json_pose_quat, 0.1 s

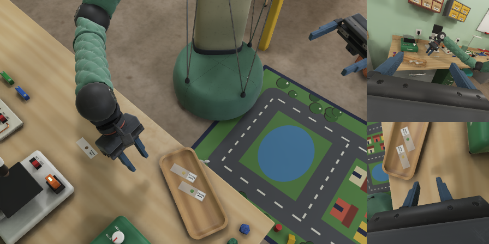R 867 -364 70, 29 35 -89, 77 -64 0, 39. L 702 109 287, 42 -91 -7, -91 -42 3, 110. Camera 1218 -260 845, -51 2 -86, 3 100 1
{"right": {"position": [0.867, -0.364, 0.070], "rotation": [0.097, -0.880, -0.413, -0.212], "gripper": 0.039}, "left": {"position": [0.702, 0.109, 0.287], "rotation": [0.376, 0.622, -0.385, 0.568], "gripper": 0.110}}

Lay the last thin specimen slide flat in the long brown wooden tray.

{"right": {"position": [0.843, -0.414, 0.069], "rotation": [0.093, -0.889, -0.394, -0.214]}, "left": {"rotation": [0.375, 0.622, -0.385, 0.569]}}
